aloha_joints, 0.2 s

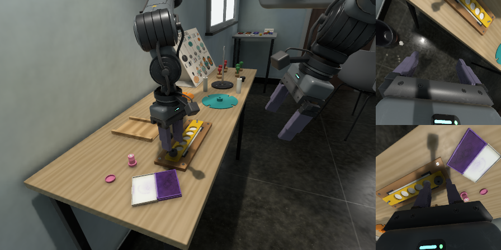R joints 75 10 -98 65 -74 -9 -138, 527 -54 75, 0 0 -100, 97 23 0, 38. L joints 56 57 -73 129 -70 -21 -67, 361 153 166, 13 -33 -94, -65 -74 17, 94. Torso joints 476. Base. Camera 787 350 408, -53 -68 -51, -77 63 -4
[0.980, 0.987, -1.268, 2.254, -1.228, -0.360, -1.172, 1.00, 1.302, 0.167, -1.715, 1.128, -1.288, -0.162, -2.412, 0.41, 0.476, 0.000, 0.000, 0.000]

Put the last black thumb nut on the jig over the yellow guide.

[0.980, 0.980, -1.269, 2.251, -1.228, -0.362, -1.169, 1.00, 1.303, 0.172, -1.716, 1.129, -1.288, -0.162, -2.415, 0.41, 0.476, 0.002, -0.002, -0.027]
